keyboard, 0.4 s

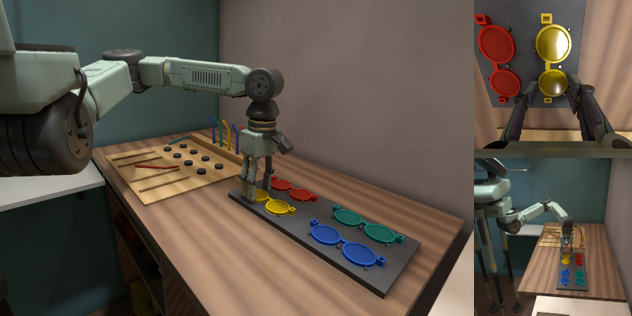R 60 294 540, 0 100 0, -76 0 -65, 52. Base. Camera 1135, 1 37 93, 100 -3 0

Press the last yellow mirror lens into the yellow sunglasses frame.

> d4 r1 s3 k2 l1 x39
